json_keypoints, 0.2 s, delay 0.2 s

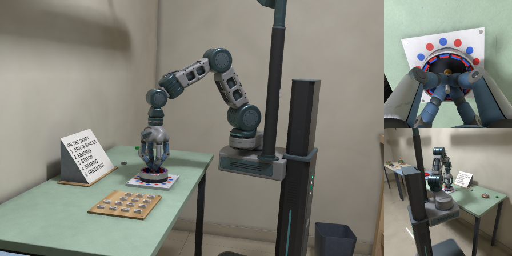R 314 451 71, 1 0 -100, 79 -61 0, 6, tips 0 -13 155, 12 0 155, 0 12 155, -13 0 155. Base. Camera -429 1643 456, 43 -89 -16, -89 -45 5
{"arm": {"points": [313.8, 450.6, 190.9, 304.2, 458.5, 70.9, 324.7, 442.8, 71.0], "thumb": [0.0, -12.5, 155.2], "index": [12.0, 0.0, 154.8], "middle": [0.0, 12.3, 154.9], "ring": [-12.9, 0.0, 154.9]}, "base": [0.0, 0.0, 0.000]}

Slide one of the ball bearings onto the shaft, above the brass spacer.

{"arm": {"points": [313.9, 451.1, 168.4, 306.5, 456.9, 48.4, 322.4, 444.8, 48.5], "thumb": [0.0, -4.5, 151.1], "index": [-2.0, 0.0, 146.8], "middle": [0.0, -1.6, 146.9], "ring": [1.1, 0.0, 146.9]}}
